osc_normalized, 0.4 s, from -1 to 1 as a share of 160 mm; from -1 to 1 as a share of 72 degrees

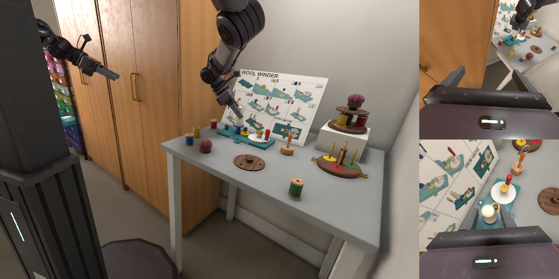R 497 -337 104, 12 -65 -75, -98 -18 0, 49. L 373 195 227, 49 -72 -49, -80 -59 8, 110. Base. Camera -342 -480 347, 87 29 -40, 33 -94 5

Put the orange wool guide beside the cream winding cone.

[-0.009, 0.047, 0.119, 0.000, 0.000, 0.000, 0.11, 0.000, 0.000, 0.000, 0.000, 0.000, 0.000, -1.00, 0.000, 0.000, 0.000]
